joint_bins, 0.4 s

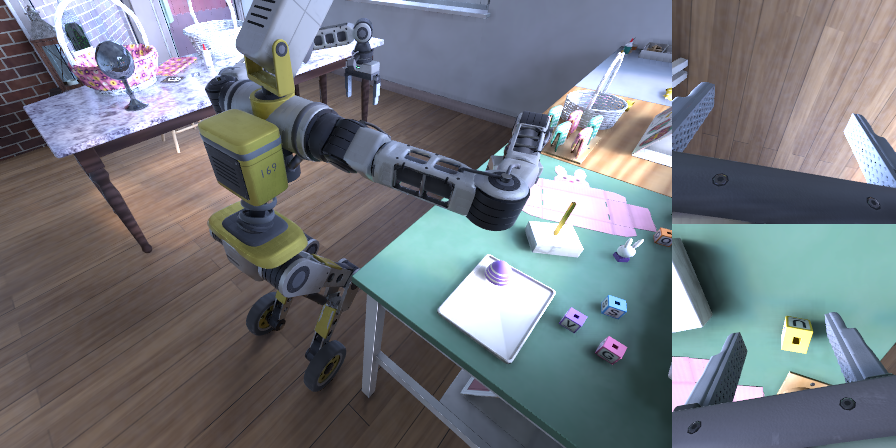R joints 41 86 -40 99 88 -92 -21, 368 -481 99, 0 0 -100, -53 85 0, 67. L joints 99 23 -87 78 97 -98 55, 505 99 194, 0 0 -100, 0 100 0, 110. Torso joints 298. Base. Camera -409 -605 652, 53 50 -69, 66 -75 -4

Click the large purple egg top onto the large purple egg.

129 203 66 152 169 194 89 163 128 128 128 128 128 128 128 255 128 128 128 128
